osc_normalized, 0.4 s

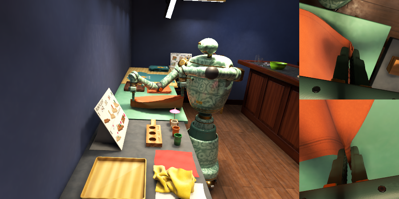R 518 -455 92, 8 8 -99, 74 67 11, 8. L 292 -95 180, -5 4 -100, 73 68 -1, 5. Base. Camera 1672 769 691, -70 -63 -33, -68 74 4

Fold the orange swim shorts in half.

[0.000, 0.000, 0.000, 0.000, 0.000, 0.000, 0.88, 0.000, 0.000, 0.000, 0.000, 0.000, 0.000, 0.88, -0.019, -0.018, -0.001]
